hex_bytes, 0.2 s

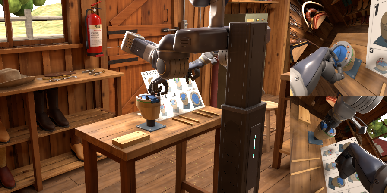R 238 376 1761, -17 97 19, -98 -16 -6, 0, tips 21 44 80, 17 48 125, 7 44 74, -10 40 66, -22 39 60. L 66 425 1647, 0 100 1, 99 0 13, 13, tips 18 -27 107, 17 -66 108, 6 -43 74, -10 -41 66, -22 -39 59. Base. Camera 1394, 0 25 97, 100 1 0

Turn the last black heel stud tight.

800800800800800800FFF800800800800800800800800800800800800800800800800800800800800800EF08007C180180E8547FF800800800800800800800800800800800800
